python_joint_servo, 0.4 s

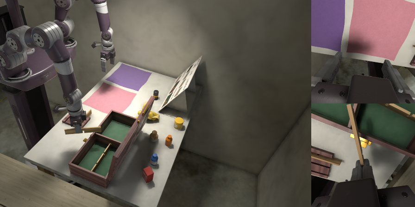R joints 6 45 11 115 3 9 -40, 401 -220 137, 0 1 -100, 53 -85 0, 5. L joints 19 11 33 125 1 10 -20, 302 269 210, 1 0 -100, -1 -100 0, 94. Torso joints 825. Base. Camera 958 -878 1060, -19 73 -66, 93 34 11
right.servo_j([0.099, 0.780, 0.190, 2.009, 0.053, 0.158, -0.705])
right.gripper.move(0.005)
left.servo_j([0.325, 0.195, 0.579, 2.176, 0.016, 0.183, -0.351])
left.gripper.move(0.094)
torso.move(0.825)
base.move(0.000, 0.000, 0.000)

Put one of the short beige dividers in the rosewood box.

right.servo_j([0.188, 0.863, 0.126, 1.845, 0.018, 0.299, -0.481])
right.gripper.move(0.000)
left.servo_j([0.324, 0.195, 0.580, 2.176, 0.013, 0.183, -0.348])
